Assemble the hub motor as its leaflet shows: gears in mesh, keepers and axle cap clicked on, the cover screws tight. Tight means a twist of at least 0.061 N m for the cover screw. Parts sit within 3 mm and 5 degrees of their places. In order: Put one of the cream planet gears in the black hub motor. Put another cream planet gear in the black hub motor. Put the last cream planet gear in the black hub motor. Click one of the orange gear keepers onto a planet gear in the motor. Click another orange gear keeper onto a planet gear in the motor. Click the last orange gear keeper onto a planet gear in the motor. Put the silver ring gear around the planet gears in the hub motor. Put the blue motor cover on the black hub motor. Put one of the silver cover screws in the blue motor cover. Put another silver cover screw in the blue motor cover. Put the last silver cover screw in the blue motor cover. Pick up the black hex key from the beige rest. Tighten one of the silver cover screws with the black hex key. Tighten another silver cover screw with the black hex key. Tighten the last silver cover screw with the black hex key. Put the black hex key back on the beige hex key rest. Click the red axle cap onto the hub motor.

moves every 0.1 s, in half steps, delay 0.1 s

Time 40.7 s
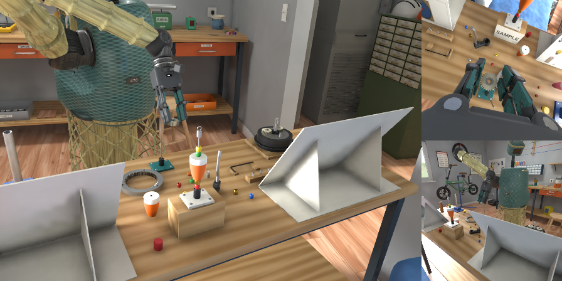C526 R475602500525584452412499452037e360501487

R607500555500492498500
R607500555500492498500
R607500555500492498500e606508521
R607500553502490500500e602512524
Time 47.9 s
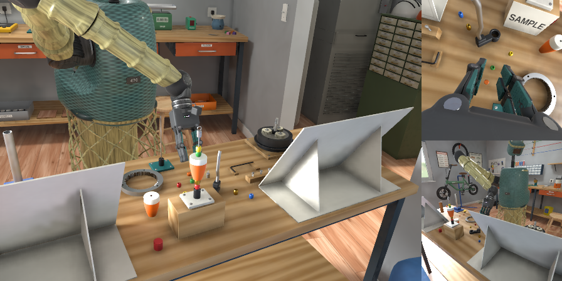C526 R488634496521584450408500461034e389513483

R502512502
hold
hold
hold
R500512502500500500492
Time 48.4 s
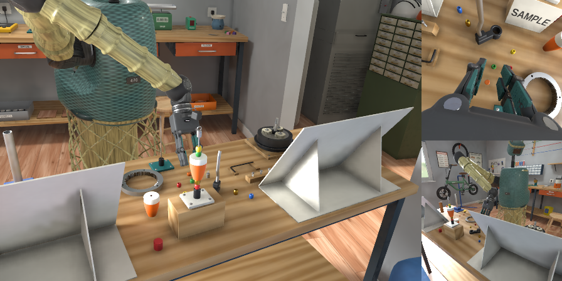C526 R488637496521584450408500461034e391516482

R500526502500500500487
R500534500
R500534500
R498528502
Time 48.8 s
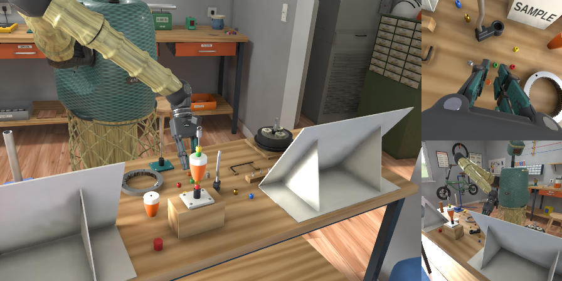C526 R488641496521584450408500461021e393519481

R500518502
R500512500
R500510500
hold
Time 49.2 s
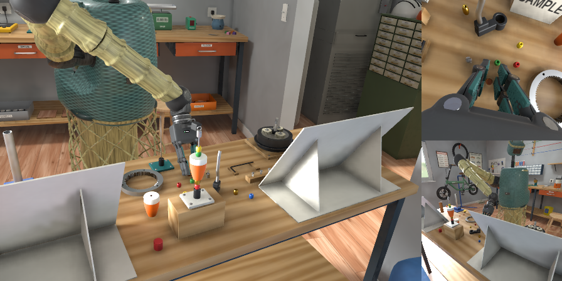C526 R488646497521584450408500461021e395522480

hold
R500504500
R500500500502500500490
R500500500502500500490
R500500500500500500483
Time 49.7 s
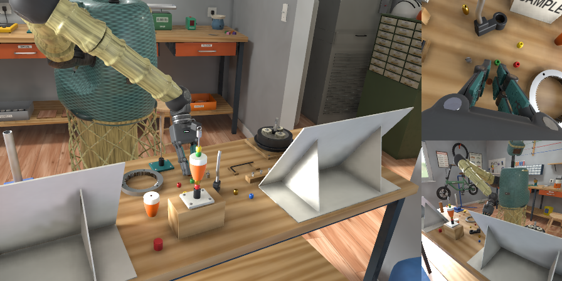C526 R488646496521584450408500461013e394522480

hold
hold
hold
R500482500
R502462502500498500500
